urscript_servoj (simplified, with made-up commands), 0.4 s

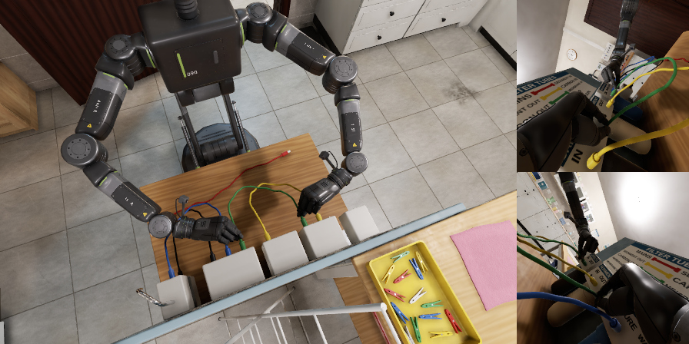R joints 82 38 -97 69 14 31 45, 638 -76 201, 55 55 -62, 4 73 68, 0, tips 16 39 125, 16 55 126, 7 45 63, -10 43 56, -22 42 51. L joints 84 38 -94 56 -8 50 61, 641 141 205, 46 -53 -71, 6 82 -58, 0, tips 15 -38 124, 17 -54 126, 6 -45 63, -11 -44 55, -23 -42 51. Torso joints 292. Base. Camera 777 -79 1048, -35 15 -93, 35 94 2
right: servoj([1.4253, 0.6554, -1.6939, 1.2119, 0.2356, 0.5360, 0.7913])
right: rq_move(255)
right: set_thumb([0.016, 0.039, 0.125])
right: set_index([0.016, 0.055, 0.126])
right: set_middle([0.007, 0.045, 0.063])
right: set_ring([-0.010, 0.043, 0.056])
right: set_little([-0.022, 0.042, 0.051])
left: servoj([1.4585, 0.6652, -1.6389, 0.9860, -0.1371, 0.8771, 1.0685])
left: rq_move(255)
left: set_thumb([0.015, -0.038, 0.124])
left: set_index([0.017, -0.054, 0.126])
left: set_middle([0.006, -0.045, 0.063])
left: set_ring([-0.011, -0.044, 0.055])
left: set_little([-0.023, -0.042, 0.051])
set_torso([0.292])
set_base([0.000, 0.000, 0.0000])

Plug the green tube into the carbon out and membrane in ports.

right: servoj([1.4259, 0.5995, -1.6995, 1.0889, 0.2324, 0.5850, 0.8060])
right: set_thumb([0.020, 0.078, 0.103])
right: set_index([0.025, 0.014, 0.102])
right: set_middle([0.007, 0.044, 0.063])
left: servoj([1.4503, 0.5988, -1.6315, 0.8523, -0.1332, 0.9266, 1.0568])
left: rq_move(254)
left: set_thumb([0.019, -0.071, 0.108])
left: set_index([0.024, -0.017, 0.106])
left: set_middle([0.006, -0.045, 0.064])
left: set_ring([-0.011, -0.043, 0.056])
left: set_little([-0.022, -0.041, 0.051])
